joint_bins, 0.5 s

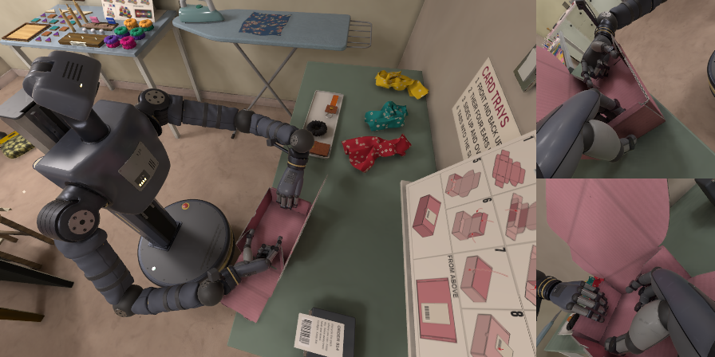R joints 15 24 -12 105 86 -42 39, 553 -81 856, 1 100 -4, 100 -1 -1, 51, tips 15 2 125, 15 92 126, 6 44 73, -10 41 64, -21 40 58. L joints 67 22 -47 72 89 -93 -59, 582 78 837, 4 -1 -100, 19 98 0, 15, tips 15 -37 124, 21 -67 126, 4 -66 126, -12 -67 121, -27 -66 109. Torso joints 532. Base. Camera 678 -343 1605, -19 53 -83, 96 27 -6

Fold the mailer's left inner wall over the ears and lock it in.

128 130 130 130 129 127 130 141 128 128 128 128 128 128 128 128 128 128 128 128 128 128 128 126 134 126 138 131 132 134 0 130 113 123 128 136 125 128 133 126 128 129 128 128 129 128 129 128 128 128
